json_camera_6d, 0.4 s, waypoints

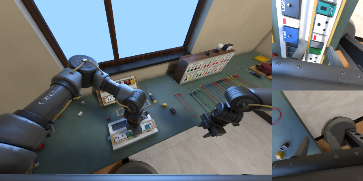R 386 234 576, 0 67 74, 11 74 -67, 50. L -11 245 607, 0 67 74, 37 69 -62, 57. Base. Head 0 48. Camera 706, 0 -67 -74
{"right": {"position": [0.386, 0.234, 0.576], "rotation": [0.994, -0.081, 0.071, 0.108, 0.739, -0.665], "gripper": 0.050}, "left": {"position": [-0.011, 0.245, 0.607], "rotation": [0.928, -0.275, 0.252, 0.373, 0.689, -0.621], "gripper": 0.057}, "base": [0.000, 0.000, 0.000], "head": [0.001, 0.837]}

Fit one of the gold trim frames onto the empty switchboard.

{"right": {"position": [0.386, 0.234, 0.576], "rotation": [0.994, -0.080, 0.069, 0.105, 0.738, -0.666], "gripper": 0.050}, "left": {"position": [-0.009, 0.247, 0.608], "rotation": [0.931, -0.270, 0.244, 0.364, 0.691, -0.624], "gripper": 0.053}, "base": [0.000, 0.000, 0.000], "head": [0.000, 0.837]}
